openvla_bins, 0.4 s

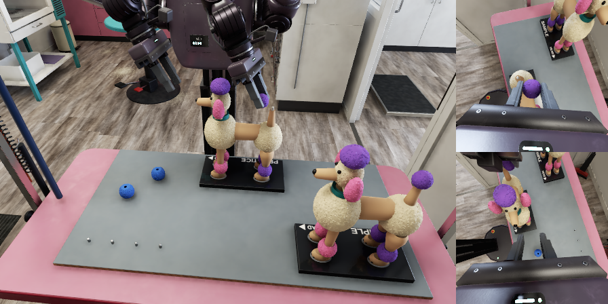R -142 -176 760, 45 76 47, -26 61 -75, 32. L 89 -137 781, 43 81 40, -43 57 -70, 34. Base. Camera 703, 0 -77 -63

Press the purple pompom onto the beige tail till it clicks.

128 128 128 128 128 128 73 147 123 140 128 128 128 48 128 128 128
